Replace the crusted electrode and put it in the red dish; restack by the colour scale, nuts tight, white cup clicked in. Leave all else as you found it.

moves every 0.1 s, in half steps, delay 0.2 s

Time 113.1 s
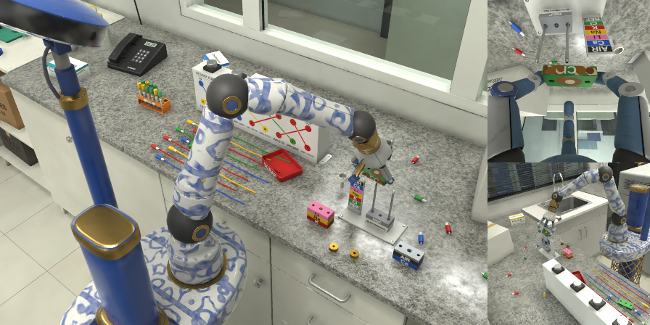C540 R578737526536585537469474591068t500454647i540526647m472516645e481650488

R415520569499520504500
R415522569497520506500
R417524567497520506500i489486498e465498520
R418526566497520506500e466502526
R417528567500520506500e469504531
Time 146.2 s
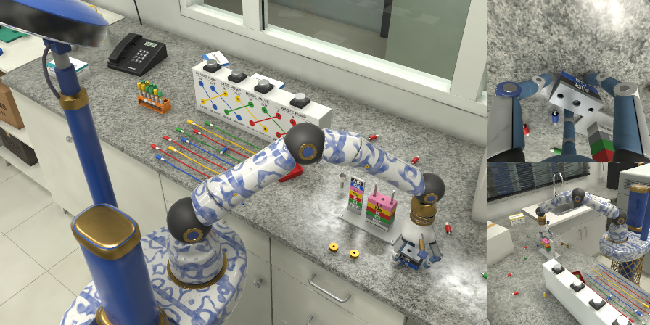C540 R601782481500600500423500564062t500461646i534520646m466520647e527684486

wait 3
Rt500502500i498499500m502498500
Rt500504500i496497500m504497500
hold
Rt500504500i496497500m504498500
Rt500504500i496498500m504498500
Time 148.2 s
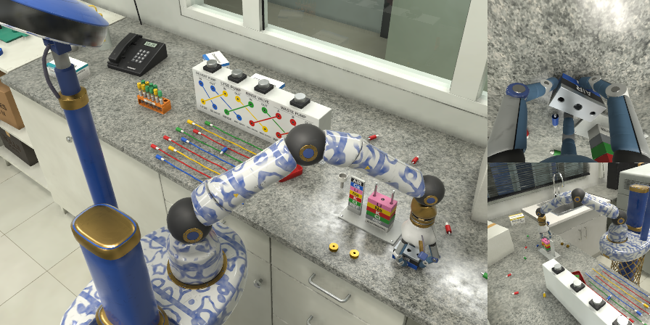C540 R601782481500600500423500564037t500473646i523513646m476513646e527685486

R500478500
R499472499i480489490
R499470499
R500476500
R500486500
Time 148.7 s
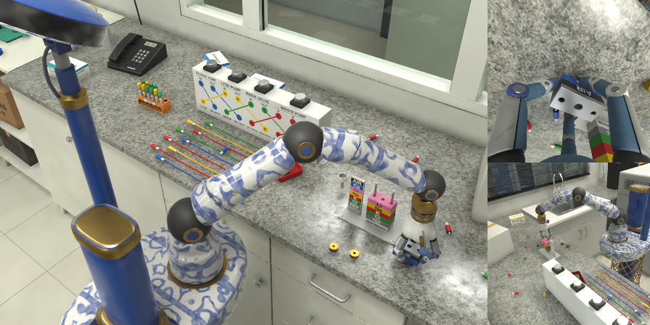C540 R601776481500600500423500564037t500474645i523513646m477513646e526682485

R500496500
hold
hold
R500492500
R500484500
R499470501
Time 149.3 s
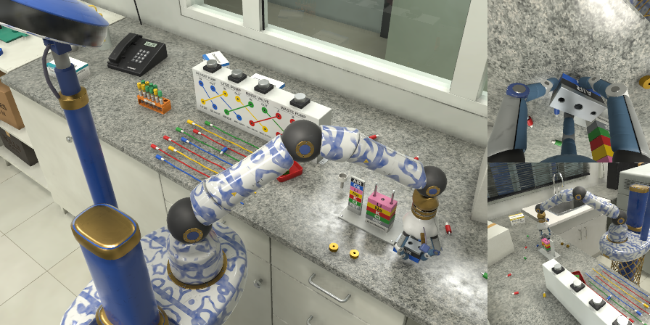C540 R601775481500600500423500564037t500474645i523513646m477513646e525681485

R497456503t500513495i480490490m520490491
R497438506
R495426512
R491418522
R487416532
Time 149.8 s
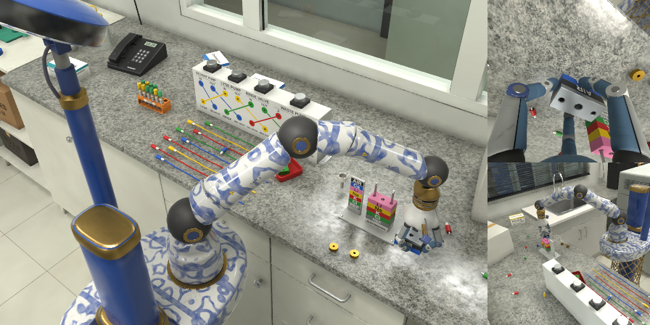C540 R600764482500600500423500564037t500474645i523513646m477513646e522677485

R482424543
R478436550
R474450561
R473462568e474486531
R472476572i479491490
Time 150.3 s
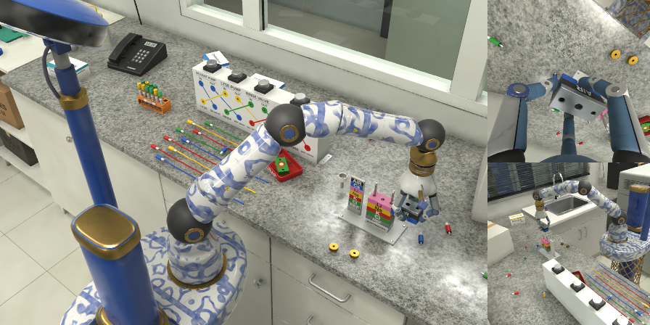C540 R596744492500600500423501564037t500474645i523513646m477513646e514670489

R471488571
R474496561
R481500548501502501500
R487502532
R492502517
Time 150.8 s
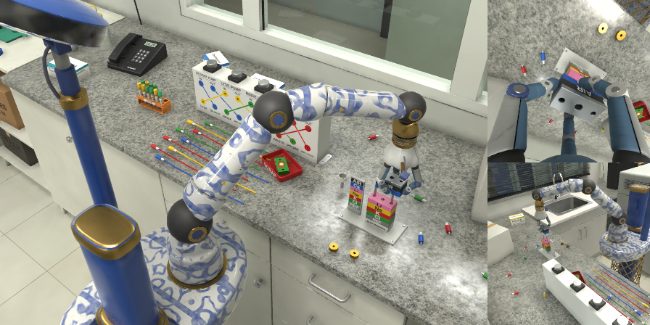C540 R589740510500600500423500564037t500474645i523513646m477513646e509667496

R496502507
hold
hold
hold
Rm521491490
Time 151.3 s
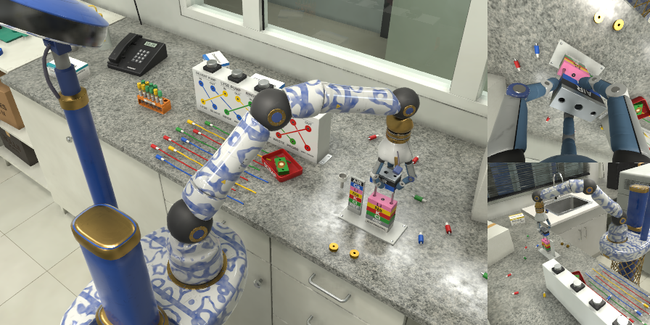C540 R587741513500600500423500564037t500474645i523513646m477514646e508667497

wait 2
R501500499
R503504497
R503508497
R501508496499500501500
R500506497
R500506500
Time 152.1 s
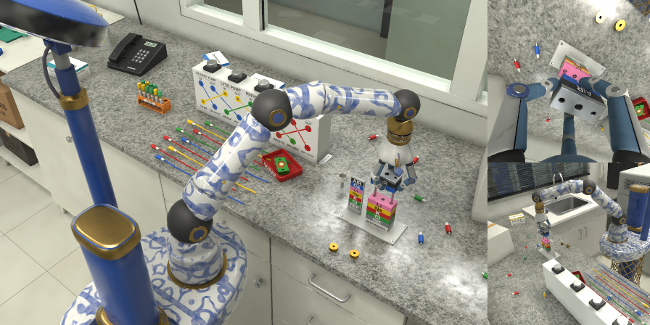C540 R588742513499600500423500564037t500474645i523513646m477514646e509668497

R500504500
R500504500
R500504500
R500504500
R499506499
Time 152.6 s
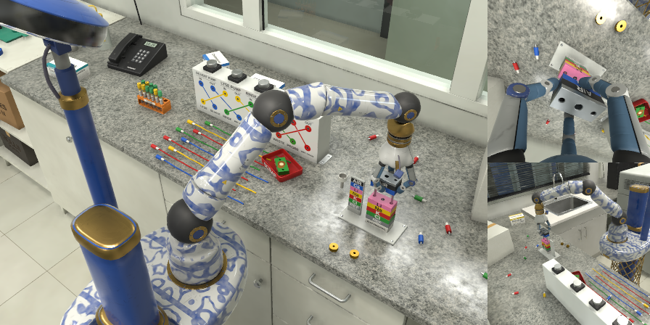C540 R588744513499600499423500564037t500474645i523513646m477514646e510668497

R499508499
R500508500
R500506500
R500504500
hold
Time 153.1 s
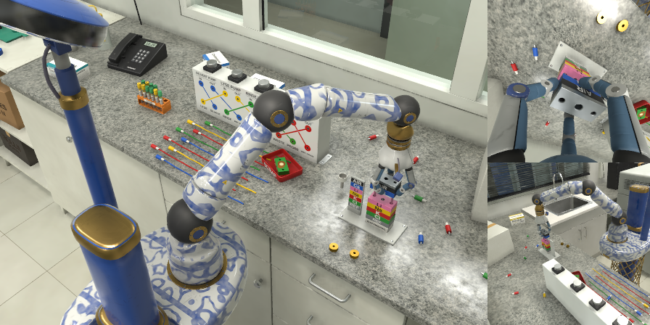C540 R588746513499600499423500564037t500474645i523513646m477514646e510669497

hold
Ri479491490m522492491
R500500500
R500506500
R500512500
R499516499
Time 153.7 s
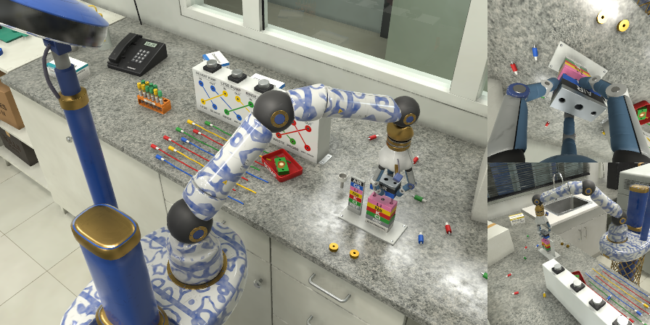C540 R588747513499600499423500564037t500475645i523514646m477514646e510669497

R500518500
R500520500
R500520500
R500520500
R499518501
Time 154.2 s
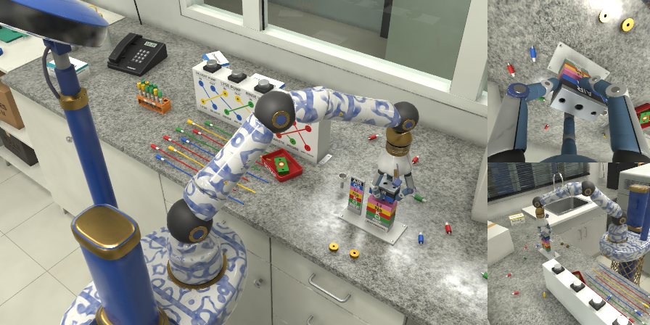C540 R588752512499600499423500564037t500475645i523514646m477514646e511670497

R500514500
R500508500
hold
Rt500511496i478491490m522491490
hold
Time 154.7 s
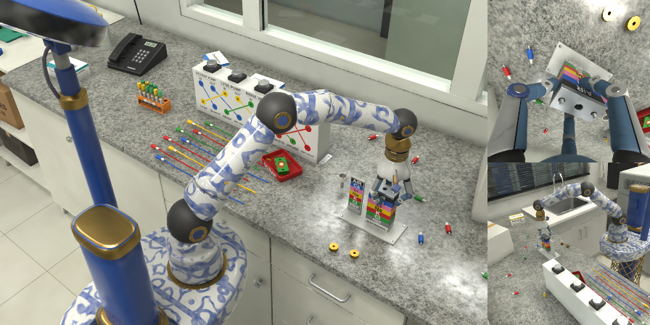C540 R588755513499600500423500564038t500474646i524514646m476514646e512670498

hold
Rt500507498i487495495m513495495
Rt500501500i499499500m501499500
R499500499t500499500i501500500m499500500
R499498499t500499500i501501500m499501500
R500490500t500498500i501501500m499501500
R500480500t500498500i502501500m499502500
R500460500t500493500i506504500m495503500
R499446499i505503500
R497442497500498500500t500495500
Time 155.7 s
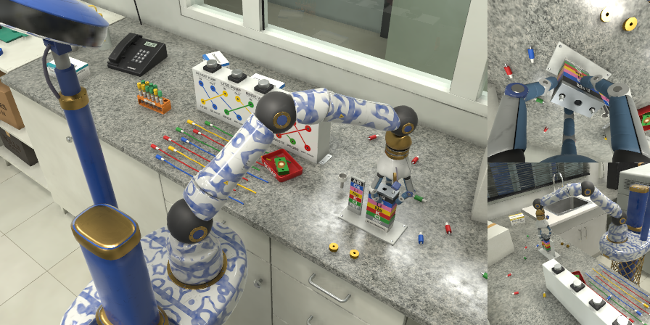C540 R588751513499600499423500564046t500470646i527516646m473516647e511669497

R493446493500494500500
R482464481500492500500m499500500
R469484466500488500500
R451510450500484500500t500499501
R439532439500480500500
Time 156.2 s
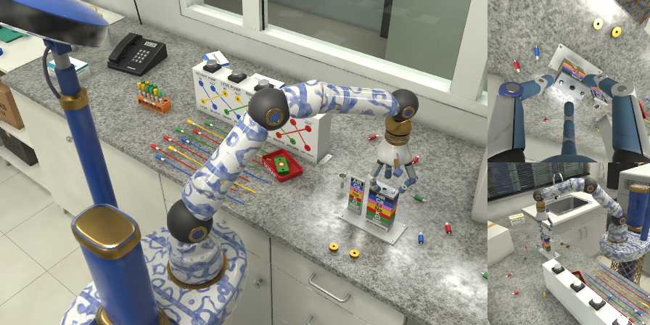C540 R584740508500600500420500559055t500465646i531518647m469518647e505664493

R435552432500478500500e455466475
R436570433500476500500
R444584443499476501500
R454592450499476501500
R467590465500478500500
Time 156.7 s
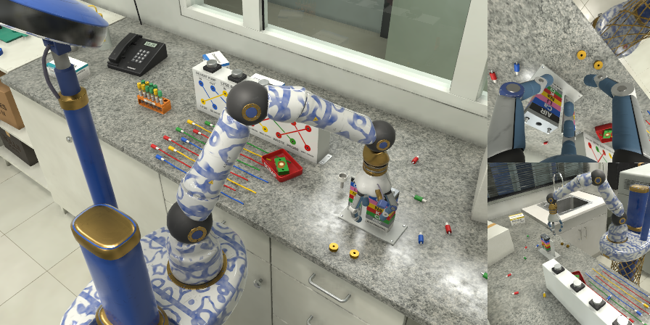C540 R568755492500600500409500542055t500464647i531518647m469518647e495656486

R479580478499482499500
R490558491499488499500
R497534497500492500500
R499516499
R500504500
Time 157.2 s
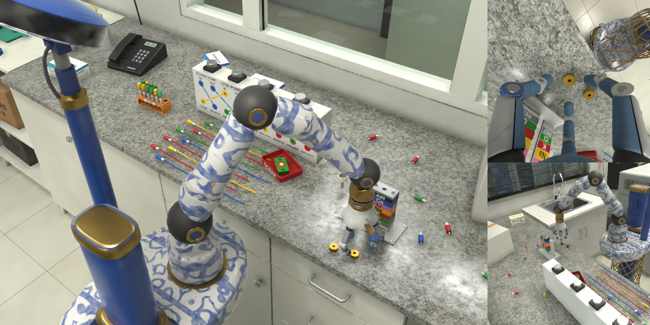C540 R563773487500600500404500528055t500464647i531518647m469518647e500658485

hold
hold
hold
R499508501t500504500i498499500m502499500e505502494
R499518504t500506500i496498500m504497500e510506493
R499528504t500506500e515510492
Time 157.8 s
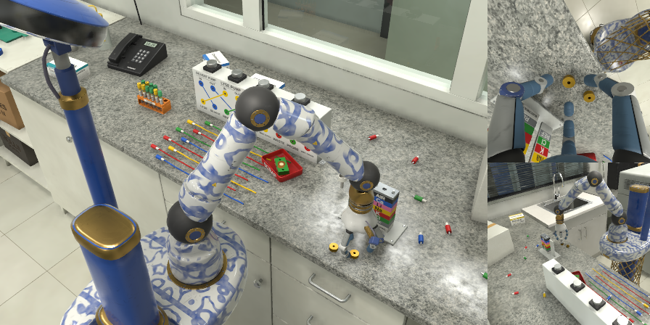C540 R563774487500600500404500528054t500465647i530518647m469518647e501659485

R500532503t500506500i496497500m504498500e518510495
R499528501i496497500m504498500e517510494
R500520500t500503499i497498499m503499499e511506494
Rt500508497i491495497m510494497
R499502499t500501500i499499500m501499500
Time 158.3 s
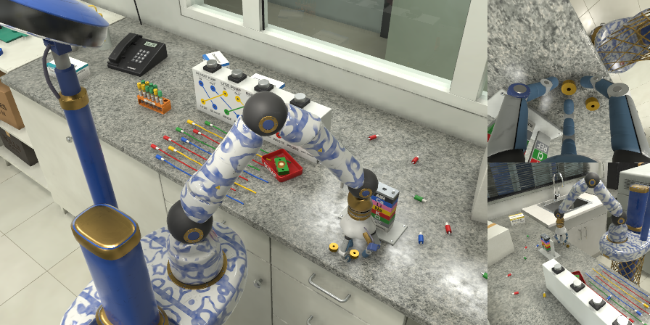C540 R562782487500600500404500528040t500473647i525514646m475514646e505661483

Rt500498501
Ri503502502
Rt500502500i499500501m501500501
Rt500505500i496498500m503498500
Rt500505500m504498500
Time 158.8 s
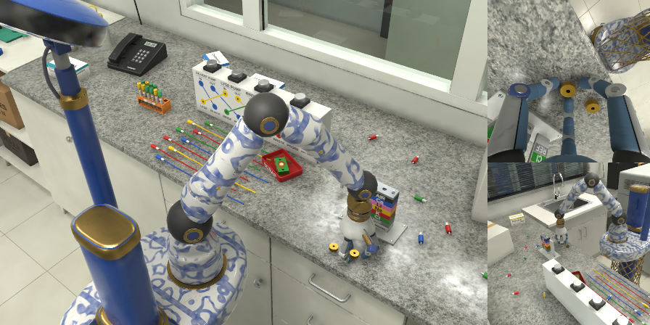C540 R562782487500600500404500528036t500474647i523513647m477513646e505661483

Rt500505500i496498500m504498500
Rt500505500i496498500m504498500
Rt500505500i496498500m504498500
Rt500505500i496498500m504498500
Rt500501500i499499500m501499500
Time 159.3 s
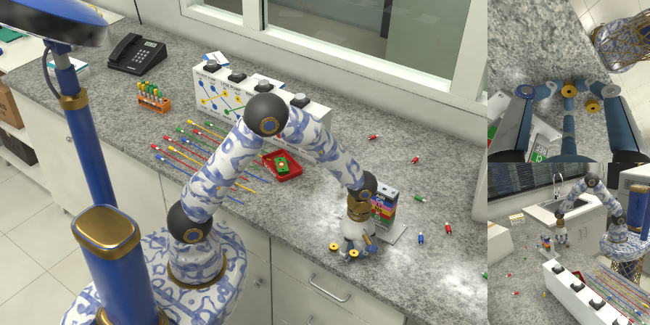C540 R562782487500600500404500528023t500482647i517510647m482510647e505661483

Rt500505497i493496496m507495496
Rt500510495i487492493m513492493
R500498500t500513493i484491490m516490490
R500488500i484491492
R501472501500496500500i485492492m515491492
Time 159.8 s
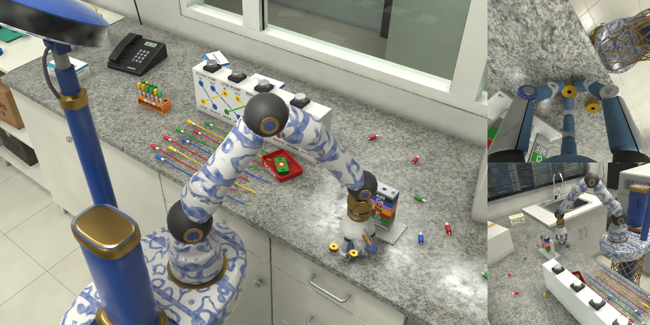C540 R562782487500600500404500528019t500484646i516509646m484509646e505661483

R504448504500490500500
R510424509500486500500
R524406522500482500500
R540400534499478501500
R551402544499476501500
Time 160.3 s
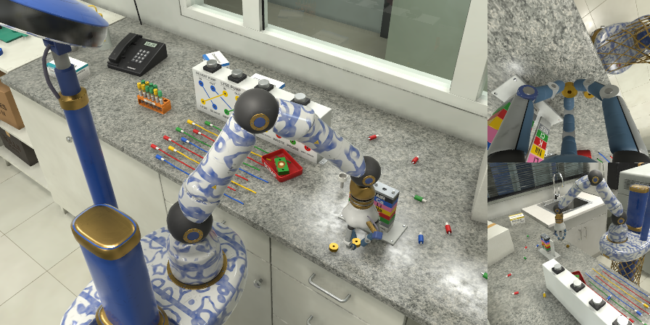C540 R565766490500600500402500518019t500484646i516509646m484510646e498657482

R559406551500476500500
R565414557500476500500
R568426559500476500500
R565444557500480500500
R554458547500484500500
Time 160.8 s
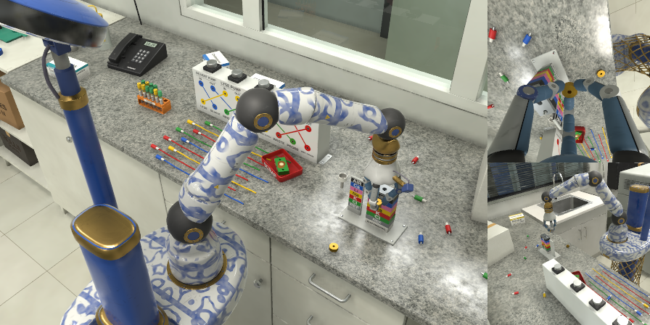C540 R581742503500600500400500496019t500484646i516509646m484510646e504660485

R540478534501488499500
R524494522
R510500509500498500500
Ri484493492
hold
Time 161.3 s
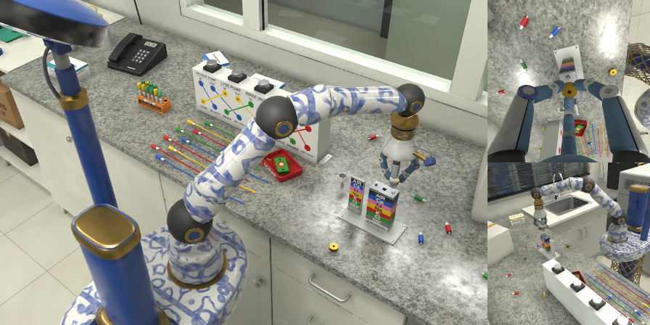C540 R590737511500600500401500487019t500484646i516509646m484510646e512668489

R501500499501500499500
hold
R500500500
hold
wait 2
R501504499
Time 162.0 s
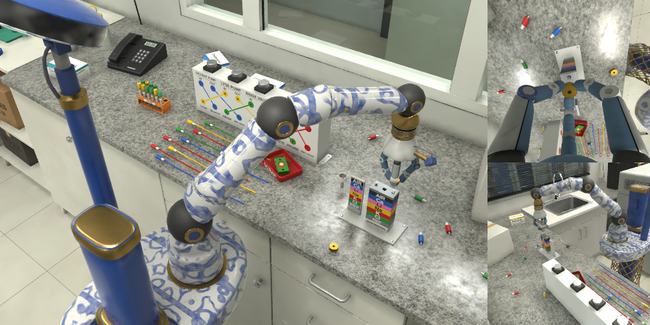C540 R590737511500600500401500487019t500484646i515509646m484510646e512667488

R503508500
R503510500
R500510500
R500512500
R500512500
R500512500
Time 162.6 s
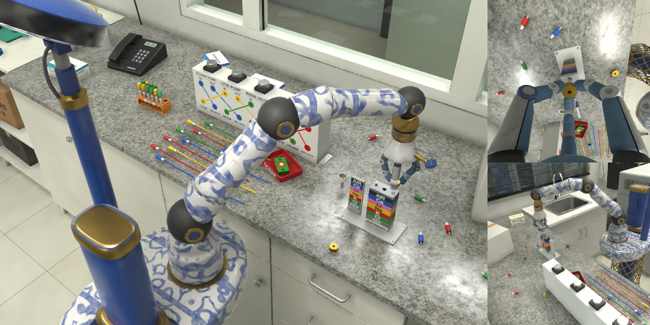C540 R590739511501600500401501487019t500484646i515509646m484510646e512668488

R500510500
R500510500
R500510500
R499510499
R499508499
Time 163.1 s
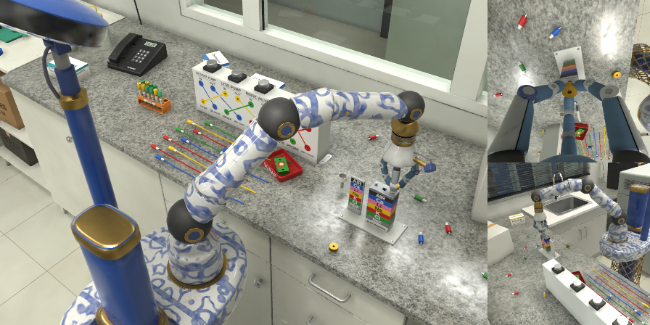C540 R590742511500600500401500487019t500484646i515509646m484510646e513668489

R500506500
R501504501
R500504500
hold
R500504500
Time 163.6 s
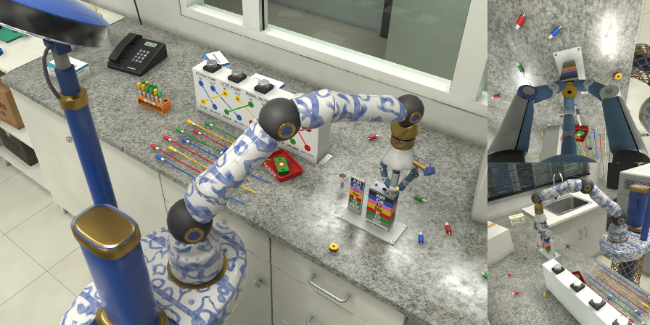C540 R590744511500600500401500487019t500484646i515510646m484510646e513669489

Rt500511495i485491491
R500498500
hold
R500500500
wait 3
R500500500499512501500
R500500500500528503500
R500500500501564501500
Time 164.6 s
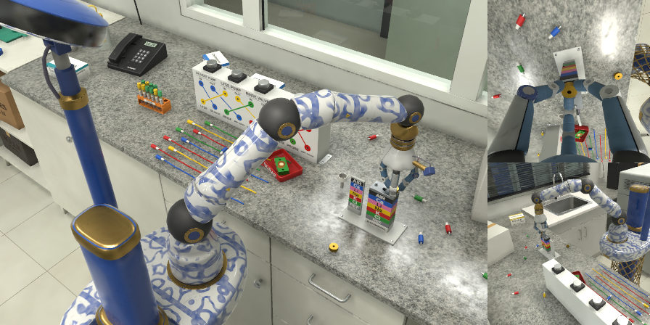C540 R590744511500600500401500488019t500484646i515509646m484509646e513669489

R500500500500598500500
R500500500500614500500
R500500500500616500500i484493492m514490492
R499500501500616500500
R499500501501616501500
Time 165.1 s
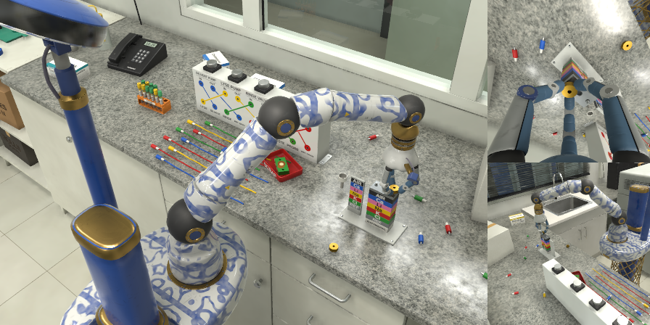C540 R590744511500600500420500560019t500484646i516508646m485510646e512669492

R501500501503618500500
R501500501501618499500
R500500503500616500500i482494491m513489492e494506527
R501500501501616501500
R501500501500616500500
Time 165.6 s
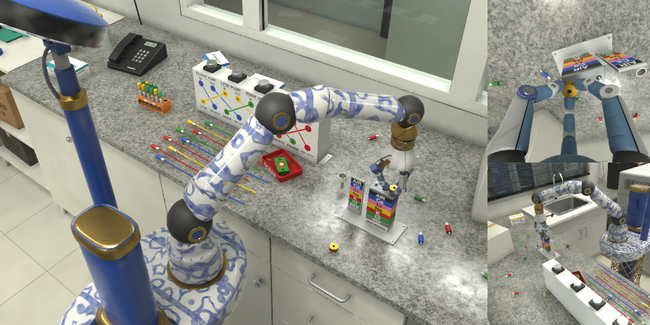C540 R590744511500600500515499599019t500484646i517508646m485510646e511670498

R501500501500618500500
R501502501501618499500
R503502500501616499500
R503500500500616500500i484494492
R503500500500616500500e500514527
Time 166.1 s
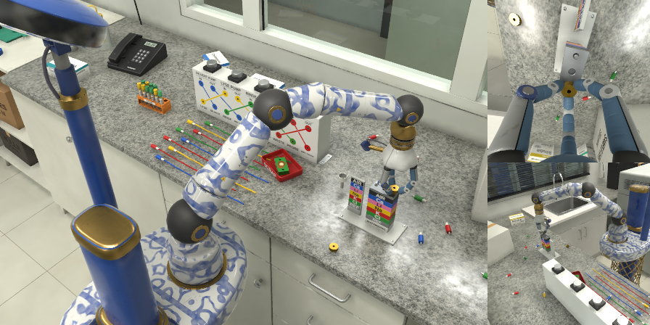C540 R590744511501600500594499533019t500483646i516508646m484509646e509671503

R503502500501618499500
R503502500501618499500
R501500499501616499500
R501502499500616500500
R501502499500616500500
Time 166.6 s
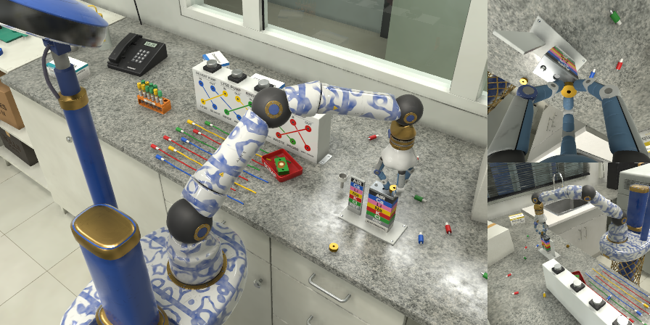C540 R590744511500600500574500432019t500483646i515508646m484508646e509674509

R501502499500618500500e501520525
R500502500500618500500
R500502500500618500500
R499502499500618500500
R500502500500610500500
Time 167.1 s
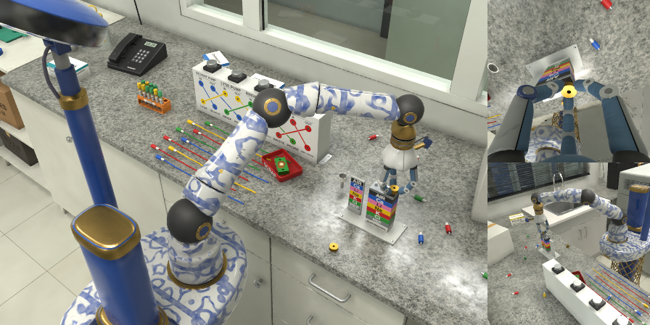C540 R590744511500600499475499403019t500483646i515509646m484508646e509679515

R500500500500568500500
R500502500500526500500
hold
Rt500513494i485493492m514491492
Rt500510495i489494494m511493494
